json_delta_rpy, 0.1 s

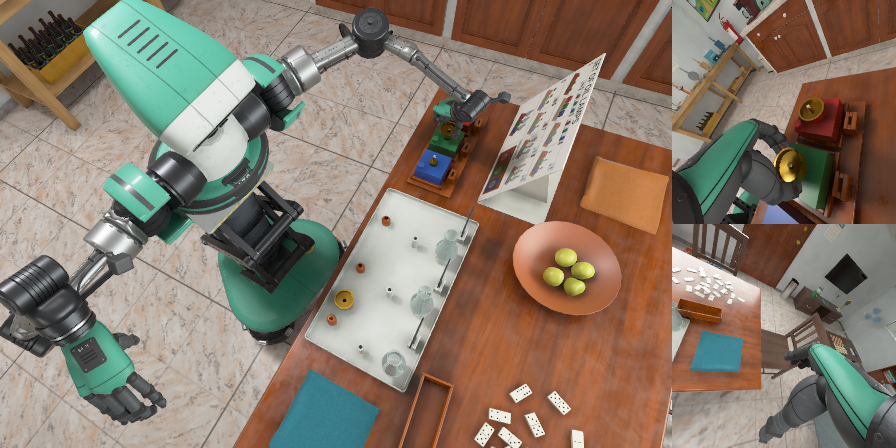R 397 -417 435, -1 0 -100, 94 -34 -1, 96, tips 15 -12 123, 21 106 124, 4 106 125, -13 107 122, -28 104 102. L 428 553 106, -1 -1 -100, 82 -57 0, 47, tips 16 -13 125, 24 -75 125, 6 -75 126, -10 -43 56, -22 -42 50. Base. Camera 755 -260 1092, -36 31 -88, 78 62 -10

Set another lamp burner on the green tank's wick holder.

{"left": {"position": {"x": 0.4, "y": 0.1, "z": -2.8}, "grip": 0.34}}
